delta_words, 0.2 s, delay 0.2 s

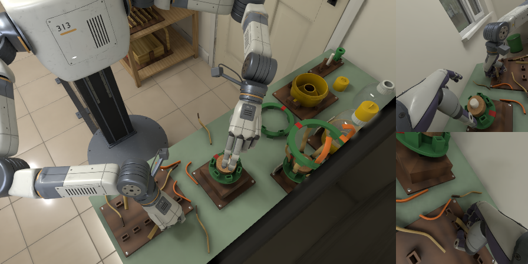R -94 805 226, -21 97 10, 83 23 -50, 13, tips 17 27 106, 17 67 108, 6 43 74, -10 40 66, -21 39 59. L 88 638 347, -16 94 -30, 20 33 92, 96, tips 15 12 123, 24 -106 124, 6 -106 125, -10 -40 66, -22 -39 60. Base. Camera 812, 0 85 53, 100 0 0

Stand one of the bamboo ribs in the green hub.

R down 1 close 7t501505500i501495500m499500500r500500500l500500500 L right 0t500500500i500500500m500500500r500500500l499500501 B500500500
